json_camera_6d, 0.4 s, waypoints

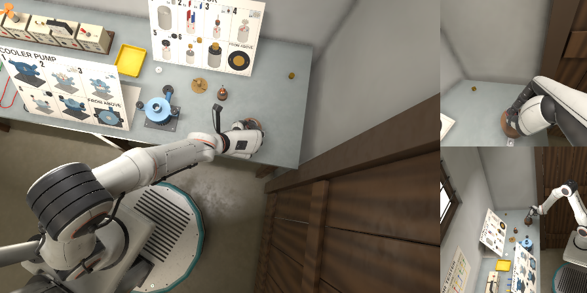R 101 -82 1044, 9 -40 91, 96 28 3, 0, tips 21 56 176, 23 74 178, 9 64 89, -14 61 80, -31 59 72. Camera 1114, 1 -21 -98
{"arm": {"position": [0.101, -0.082, 1.044], "rotation": [0.265, -0.872, -0.412, 0.960, 0.279, 0.028], "gripper": 0.000, "thumb": [0.021, 0.056, 0.176], "index": [0.023, 0.074, 0.178], "middle": [0.009, 0.064, 0.089], "ring": [-0.014, 0.061, 0.080], "little": [-0.031, 0.059, 0.072]}}

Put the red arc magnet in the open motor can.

{"arm": {"position": [0.101, -0.081, 1.049], "rotation": [0.248, -0.875, -0.415, 0.962, 0.273, 0.000], "gripper": 0.000, "thumb": [0.026, 0.087, 0.163], "index": [0.029, 0.044, 0.163], "middle": [0.009, 0.064, 0.089], "ring": [-0.015, 0.061, 0.080], "little": [-0.030, 0.059, 0.072]}}
